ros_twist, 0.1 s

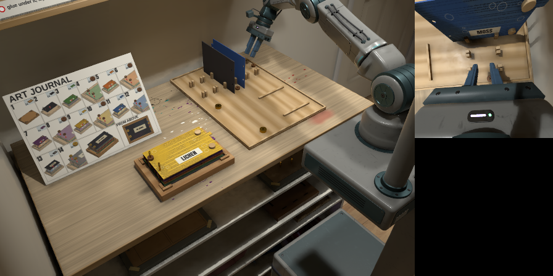R 741 -45 92, 0 51 -86, 100 -2 -1, 27. Base. Camera -355 860 863, 64 -39 -66, -56 -83 -5

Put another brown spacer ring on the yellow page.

twist: {linear: {x: 0.044, y: -0.098, z: -0.112}, angular: {x: -0.08, y: 0.03, z: -0.05}}
gripper: {position: 0.027}
cmd_vel: {linear: {x: 0.000, y: 0.000}, angular: {z: 0.00}}
